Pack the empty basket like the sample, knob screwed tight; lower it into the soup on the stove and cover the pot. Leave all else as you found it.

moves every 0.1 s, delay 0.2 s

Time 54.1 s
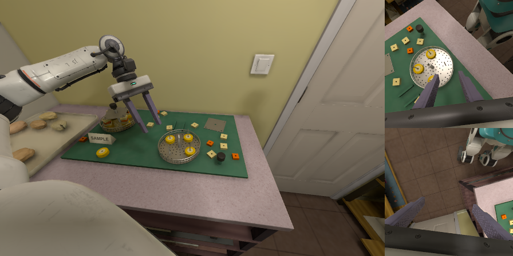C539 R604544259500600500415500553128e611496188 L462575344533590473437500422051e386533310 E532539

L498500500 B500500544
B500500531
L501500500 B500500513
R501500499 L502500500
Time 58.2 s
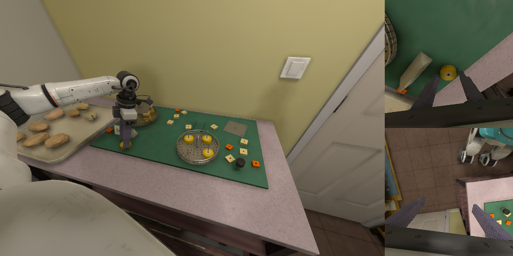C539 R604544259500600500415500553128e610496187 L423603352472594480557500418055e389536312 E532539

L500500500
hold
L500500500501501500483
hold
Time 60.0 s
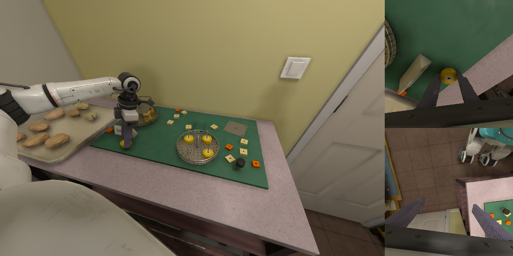C539 R605544259500600500415500553128e611496187 L426601352472594481556500417043e391534314 E532539

L550485490499497500500
L550486490499497500500
L550486491500497499500
L551486490500497499500e533486516
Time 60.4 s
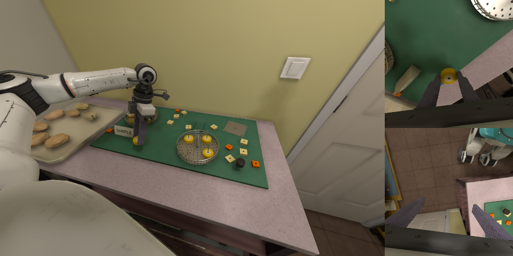C539 R604544259500600500415500553128e611496187 L447593347472594480560500420043e403530323 E532539

L551486490500497500500e537479514
L550486491500497500500e540479512
L550486491500497499500e540477508
L549486490500497499500e541481506
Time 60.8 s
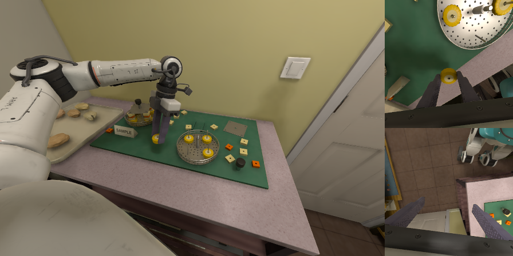C539 R604544259500600500415500553128e610496187 L469587343473594479564501423043e420522330 E532539

L547488491500497499500e540488505
L534498494
L519508496500499500500
L507508499
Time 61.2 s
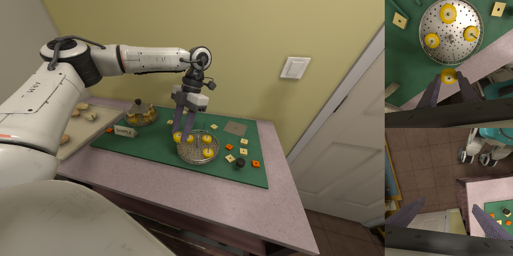C539 R604544259500600500415500553128e610496187 L490582338474594477567500426043e437517332 E532539

L501503500
L500500500500500499500
hold
L499501500
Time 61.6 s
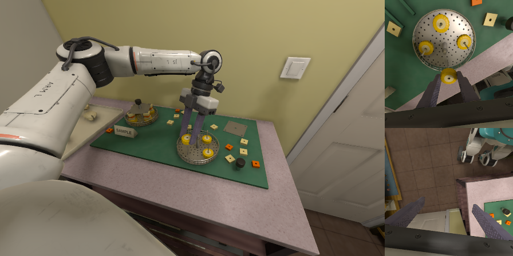C539 R604544259500600500415500553128e610496187 L493584338474594477567500426043e439518332 E532539

L499505500
L499509500
L500511500
L500513500
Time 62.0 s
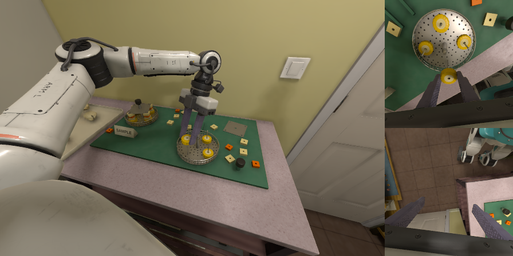C539 R604544259500600500415500553128e610496187 L493586338475594477567500426043e438519332 E532539

L500518500
L500525500
L499531500
L499532500
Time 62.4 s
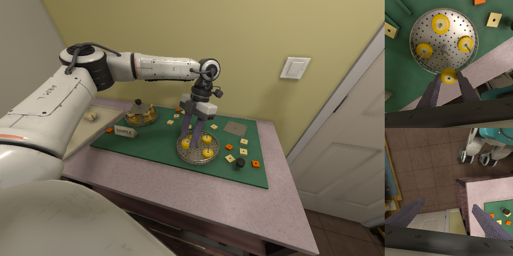C539 R604544259500600500415500553128e611496187 L493591338475594477567500426043e438522333 E532539

L499532500
L500531500
L500526500
L499518500
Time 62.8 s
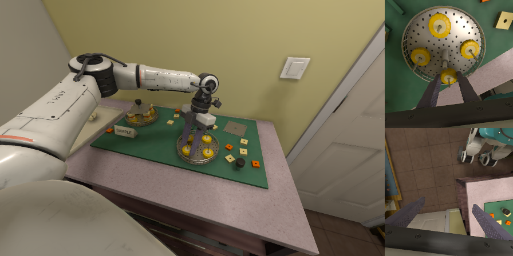C539 R604544259500600500415500553128e611496187 L493603338475594477567500426043e439527334 E532539

L499510500
L499504500
L499503500
hold
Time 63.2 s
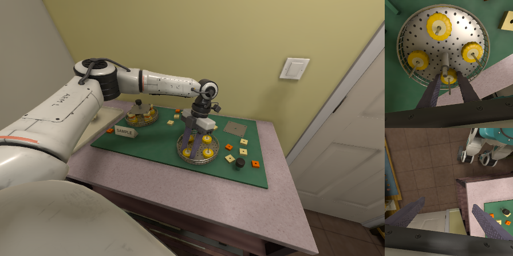C539 R604544259500600500415500553128e611497187 L493604338474594477567500426043e439527334 E532539

L500502500
hold
L500502500500500500510
L499502500500500500509
